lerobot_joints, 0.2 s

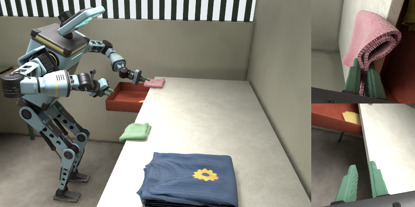R joints 147 88 -123 124 127 -38 -92, 456 -275 979, 39 75 -54, 81 0 58, 20. L joints 89 69 -98 113 -28 -45 22, 583 358 827, 96 -4 -29, -29 2 -96, 10. Torso joints 384. Base. Camera 867 -1624 1540, -10 91 -41, 99 12 0
{"right_j1.pos": 146.6, "right_j2.pos": 87.9, "right_j3.pos": -123.0, "right_j4.pos": 123.5, "right_j5.pos": 126.7, "right_j6.pos": -37.9, "right_j7.pos": -91.6, "right_grip.pos": 18, "left_j1.pos": 89.3, "left_j2.pos": 69.5, "left_j3.pos": -97.8, "left_j4.pos": 112.7, "left_j5.pos": -28.3, "left_j6.pos": -45.5, "left_j7.pos": 21.8, "left_grip.pos": 9, "t1.pos": 384.5, "forward.pos": 0.0, "left.pos": 0.0, "turn_left.pos": 0.0}

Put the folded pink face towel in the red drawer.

{"right_j1.pos": 146.6, "right_j2.pos": 87.8, "right_j3.pos": -123.0, "right_j4.pos": 123.5, "right_j5.pos": 126.7, "right_j6.pos": -37.9, "right_j7.pos": -91.6, "right_grip.pos": 18, "left_j1.pos": 88.6, "left_j2.pos": 71.8, "left_j3.pos": -98.2, "left_j4.pos": 113.6, "left_j5.pos": -27.3, "left_j6.pos": -43.6, "left_j7.pos": 21.5, "left_grip.pos": 0, "t1.pos": 384.5, "forward.pos": 0.1, "left.pos": -0.1, "turn_left.pos": 0.0}
